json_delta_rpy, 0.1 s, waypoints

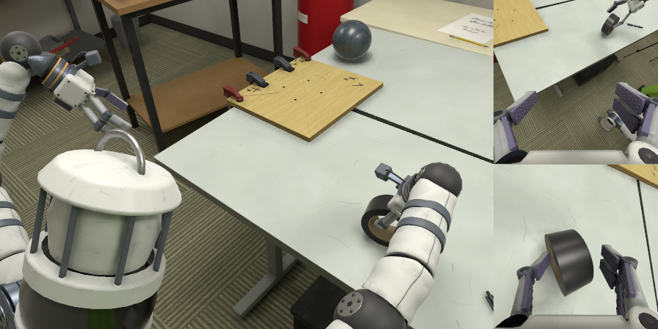R 699 -100 839, 39 41 -82, 92 -9 39, 84. L 398 393 1033, 48 -41 -77, -53 -84 12, 120. Camera 69 -331 1501, 52 56 -64, 68 -73 -8

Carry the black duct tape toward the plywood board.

{"right": {"position": {"x": -1.9, "y": -4.3, "z": 3.1}, "rotation": {"roll": -11.8, "pitch": -3.8, "yaw": 4.7}}, "left": {"position": {"x": -0.1, "y": 0.0, "z": 0.1}}}
